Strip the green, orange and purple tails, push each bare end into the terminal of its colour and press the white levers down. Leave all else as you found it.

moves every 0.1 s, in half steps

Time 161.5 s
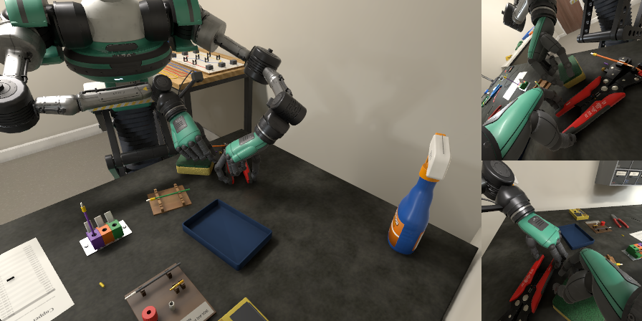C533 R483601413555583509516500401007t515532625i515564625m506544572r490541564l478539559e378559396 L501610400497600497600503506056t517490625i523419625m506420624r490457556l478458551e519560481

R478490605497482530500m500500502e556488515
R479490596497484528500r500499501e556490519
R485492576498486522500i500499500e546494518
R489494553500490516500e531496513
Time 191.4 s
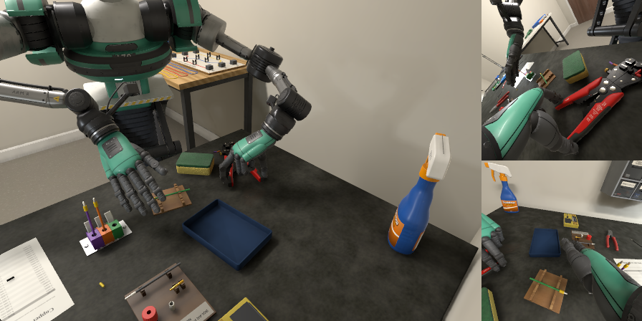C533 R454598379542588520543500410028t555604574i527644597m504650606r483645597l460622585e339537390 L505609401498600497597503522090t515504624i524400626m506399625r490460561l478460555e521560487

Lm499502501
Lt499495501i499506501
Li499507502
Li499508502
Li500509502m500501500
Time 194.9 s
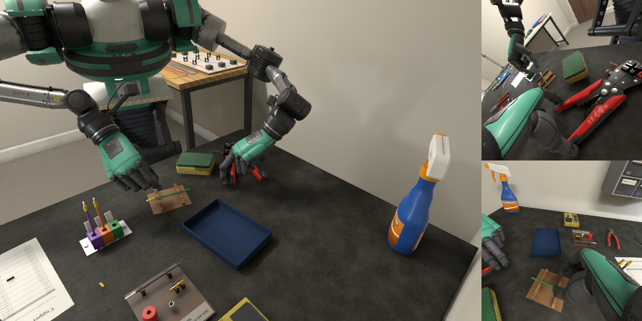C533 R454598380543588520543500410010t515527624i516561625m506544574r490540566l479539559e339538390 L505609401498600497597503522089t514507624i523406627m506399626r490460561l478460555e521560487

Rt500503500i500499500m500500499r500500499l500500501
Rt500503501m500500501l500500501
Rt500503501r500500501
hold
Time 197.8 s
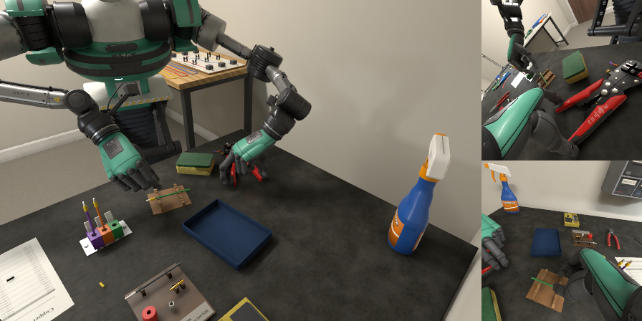C533 R454598380543588520543500410005t516532625i516561626m506544574r490540566l479539560e339538390 L505609401498600497597503522090t514508624i523407627m506399626r490460561l478460555e521560487

hold
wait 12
R511518505500502500500
R519536512500504500500
R519542514500504500500 Lt500492501
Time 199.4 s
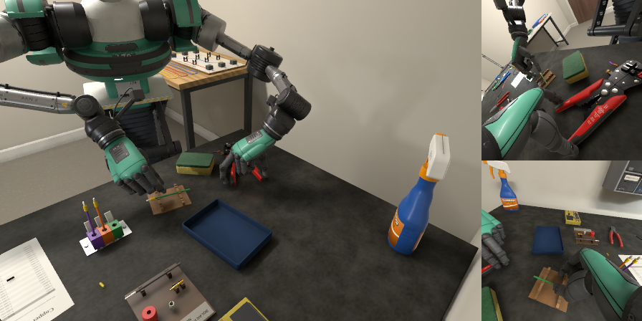C533 R456603381543588520541500409005t516532625i516561626m506544574r490540566l479539560e341540390 L505609401498600497597503522090t514508624i523407627m506399626r490460561l478460555e521560487

R513534509500504500500
R506530503
R502526502
R500516500
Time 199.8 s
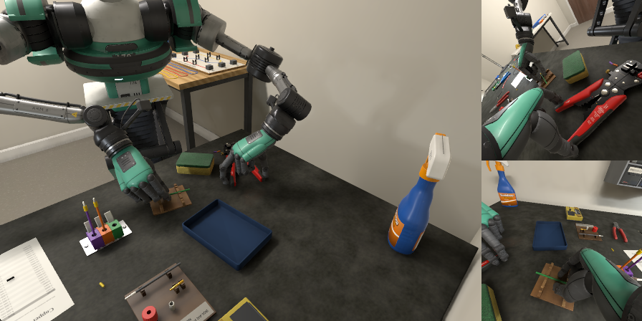C533 R457609382543588519540500408005t515532625i516561626m506544574r490540566l479539560e344545390 L505609401498600497597503522090t514508623i523407627m506399626r490460561l478460555e521560487

hold
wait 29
R500502500
Rt499504500i500497500
Rt500507500i501495500
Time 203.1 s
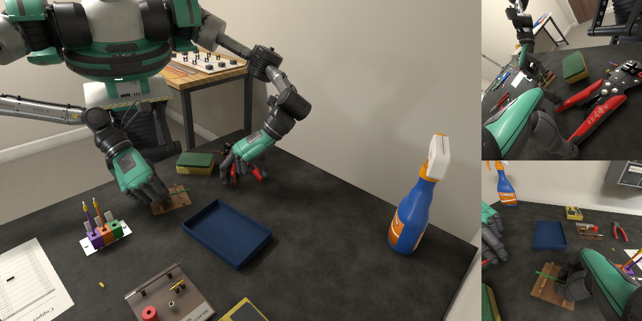C533 R457609382543588519540500408002t515534625i516560626m506544574r490540566l479539560e344545390 L505609401498600497597503522090t514507623i523407627m506399626r490460561l478460555e521560487

R500500500i501494500
Rt500507500i501494500
Rt500506500i501494500
Rt500505498i500497498
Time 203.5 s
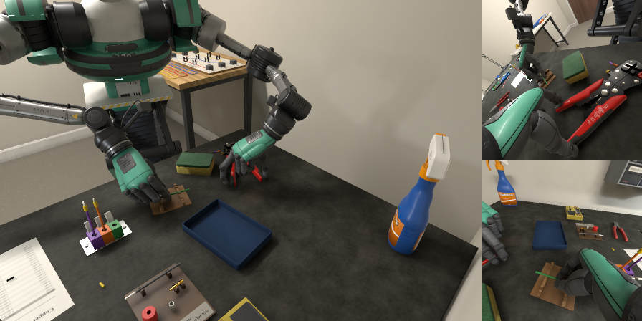C533 R457609382543588519540500408000t515539626i517555626m506544574r490540566l479539560e344545390 L505609401498600497597503522090t514507623i523407627m506399626r490460561l478460555e521560487

Rt501507497i501494497m500500497r500500498l500500498
Rr500500497l501500497 Lt501492501
R500498500m500500497
R500490500t500506498m500500497r500500497l501500497 Lt501492502
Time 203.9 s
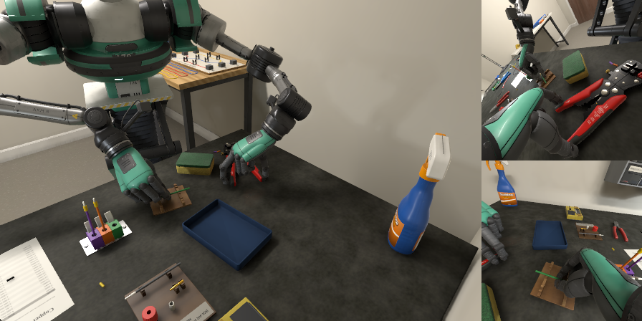C533 R457609382543588519540500408000t515540625i517555625m506544571r490540563l479539557e344545390 L505609401498600497597503522089t514507623i523407627m506399626r490460561l478460555e521560487

R500476500e500482496 Li500509501
R500458502m500500497r500500497e498472496
R503446508t501506498m500500497r499501498l500501499
R513448535500504504500
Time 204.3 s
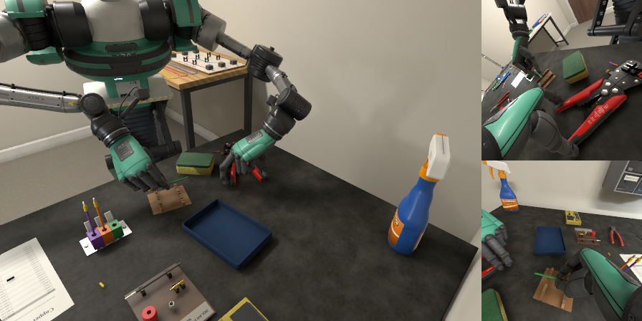C533 R457600383543588519540500408000t515540624i517555625m506544567r490541560l479540555e343541389 L505609401498600497597503522089t515507624i523407627m506399626r490460561l478460555e521560487

R525466568501508506500
R535482593499510508500r500501499l500501499e565502490
R538494603499510508500e586508494
R538498605499510508500e594510499
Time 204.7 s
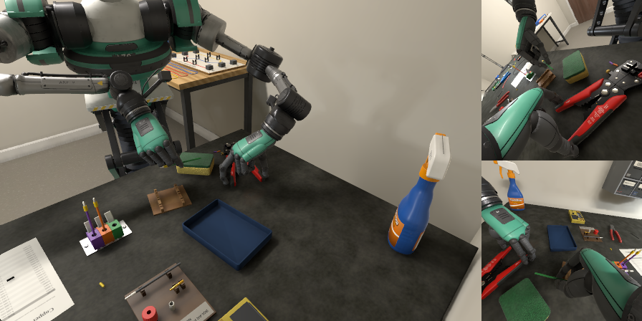C533 R464597401540591515533501406000t515540624i517555625m506544567r490542559l478541554e355541388 L505609401498600497597503522089t515507624i523407627m506399626r490460561l478460555e521560487

R538498605501512508500e601514506 Li499509501
R538498607501512508500e608516514 Lt500492501
R538500605499510508500e609518524
R537504593499508508500e599518531
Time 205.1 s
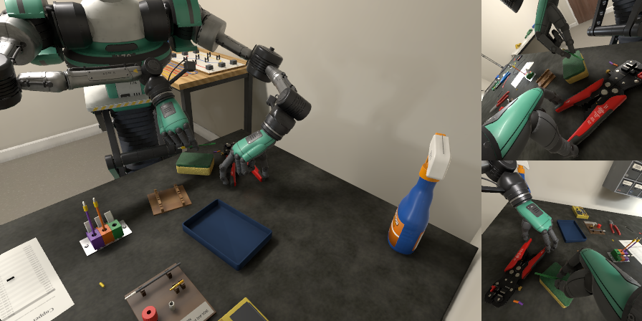C533 R471597423536593512526502403000t515540624i517555625m506544567r490542559l478541554e376544391 L505609401498600497597503522089t514507624i523407627m506399626r490460561l478460555e521560487

R536508579501508506500e588516534
R534518563e572518533 Li499509501
R535524551e559520532
R534524539e545518530
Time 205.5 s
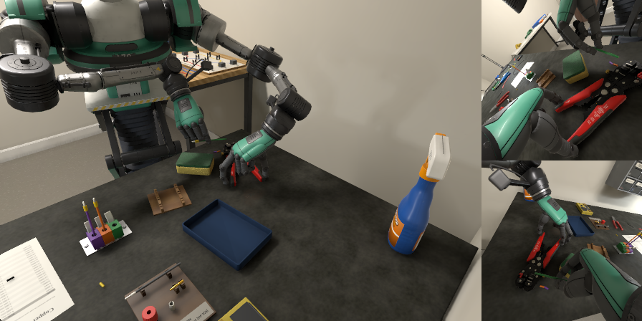C533 R478601435534593511523503403000t515540624i517555625m506544567r490542559l478541554e391548398 L505610401498600497597503522089t514507623i523407627m506399626r490460561l478460555e521560487

R527520532500500500500e535514525
R516512519
hold
hold
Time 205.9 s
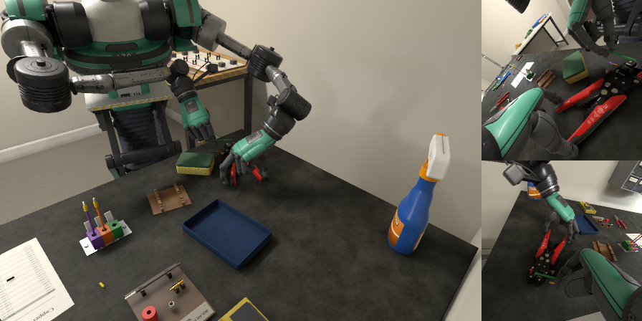C533 R481603438534593511523503403000t515540624i517555625m506544567r490542559l478541554e396550401 L505609401498600497597503522089t514507623i523407627m506399626r490460561l478460555e521560487

hold
hold
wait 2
Rt502506498
hold
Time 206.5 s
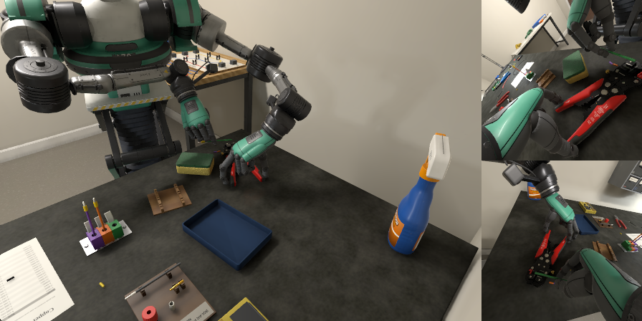C533 R481603438534593511523503403000t515540624i517555625m506544567r490542559l478541554e396550401 L505609401498600497597503522089t514507623i523407627m506399626r490460561l478460555e521560487

hold
hold
Li500509501
hold
hold
hold
hold
hold
hold
hold
hold
hold
hold
hold
hold
hold
Li499509501
hold
hold
hold
hold
hold
hold
hold
hold
hold
hold
hold
hold
hold
hold
hold
hold
hold
hold
hold
hold
hold
Li500509501
hold
hold
hold
hold
hold
hold
hold
hold
Li499509501
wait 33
R506506501498504504500 Lt500493501i500508501m500499499
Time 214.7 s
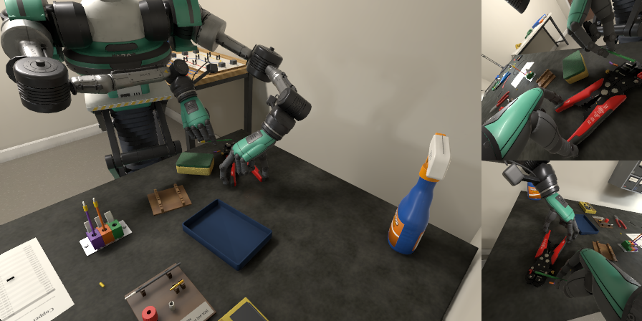C533 R481603438534593511522503403000t516540624i517555625m506544567r490542559l478541554e396550401 L505609401498600497597503522089t514507623i523407627m506399626r490460561l478460555e521560487

R511512505497508506500e520518518 Lt500494501i500507501m500498499
R509512505e516520517 Lm500498500
hold
hold
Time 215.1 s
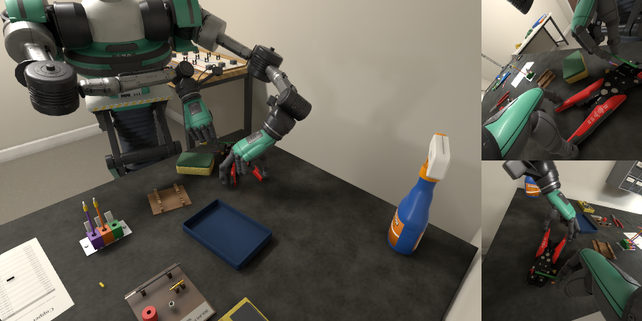C533 R482605439532594508519502402000t516540624i517555625m506544567r490542559l478541554e399552404 L505610401498600497597503522091t514508623i523406627m506397626r490460561l478460555e521560487

hold
hold
Li499507501
hold
hold
Lt501494501
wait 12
Lt500494501
Li499507501
hold
hold
R502506500
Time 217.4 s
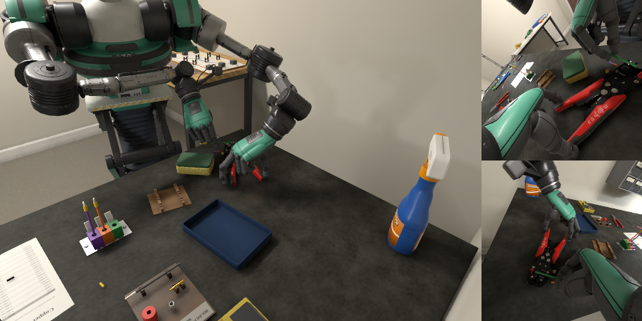C533 R482605439532594508519502402000t516540624i517555625m506544567r490542559l478541554e399552404 L505609401498600497597503522091t514508623i523406627m506397626r490460561l478460555e521560487

R502512500e497520506 Li500506501
R502516500e495528509
R504514500e495528509
R506510501e499522510
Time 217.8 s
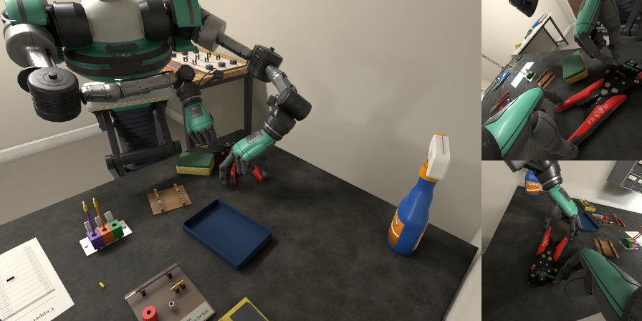C533 R483608439532594508519502402000t516540624i517555625m506544567r490542559l478541554e398557405 L505609401498600497597503522091t514507623i523405627m506397626r490460561l478460555e521560487

R506504503e499518510
R504502502e501510506
Re500504502
Li499506501
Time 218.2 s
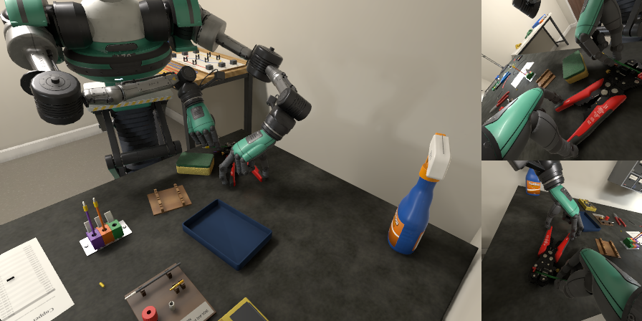C533 R484609439532594508519502402000t516540624i517555625m506544567r490542559l478541554e398559406 L505610401498600497597503522091t514507623i523405627m506397626r490460561l478460555e521560487

Lt501494501
hold
hold
Li499506501
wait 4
Li499506501
hold
Li499505501
hold
hold
hold
Lt502495501i500505501
hold
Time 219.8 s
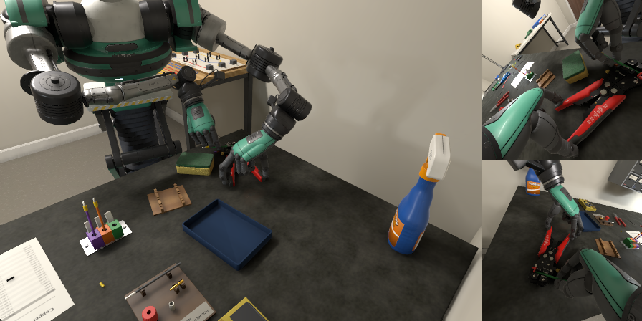C533 R484609439532594508519502402000t516540624i517555625m506544567r490542559l478541554e398559406 L505609401498600497598503522092t514507623i523403627m506397626r490460561l478460555e521560487

hold
Rt501505499i501494498
Li499505501
Li499504501
Li499504500
